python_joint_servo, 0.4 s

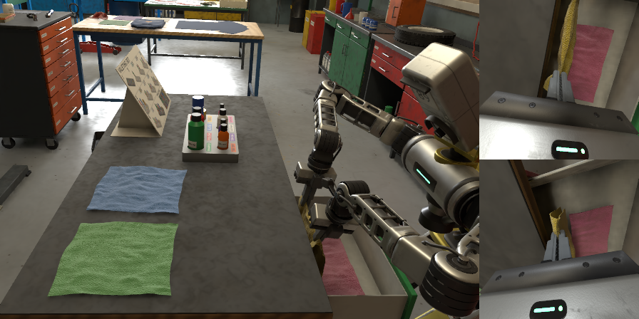R joints 112 38 -105 121 -86 79 -9, 385 -116 811, 17 -1 -99, -99 0 -17, 2. L joints 98 45 -93 122 92 -64 -13, 386 56 814, 15 -40 -90, -99 0 -16, 2. Torso joints 221. Base. Camera 685 892 1474, -8 -89 -46, -100 6 6
right.servo_j([1.949, 0.667, -1.833, 2.115, -1.495, 1.380, -0.150])
right.gripper.move(0.002)
left.servo_j([1.707, 0.777, -1.623, 2.136, 1.612, -1.115, -0.232])
left.gripper.move(0.002)
torso.move(0.221)
base.move(0.000, 0.000, 0.000)

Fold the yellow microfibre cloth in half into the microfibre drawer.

right.servo_j([1.921, 0.669, -1.878, 2.180, -1.542, 1.337, -0.086])
right.gripper.move(0.004)
left.servo_j([1.664, 0.788, -1.660, 2.203, 1.525, -1.083, -0.167])
left.gripper.move(0.004)
